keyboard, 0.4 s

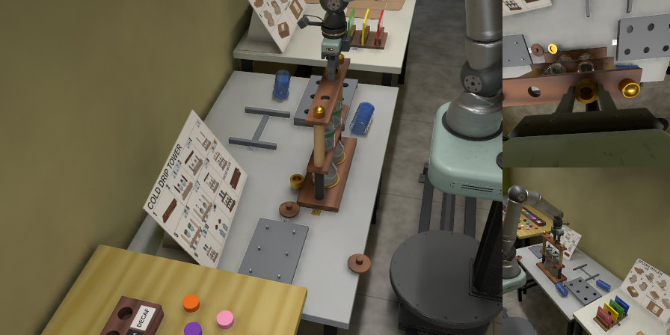R 160 872 1341, 0 100 0, 30 0 95, 42. Camera 1217, -6 67 74, 100 8 0

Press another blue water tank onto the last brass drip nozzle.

> f1 z16
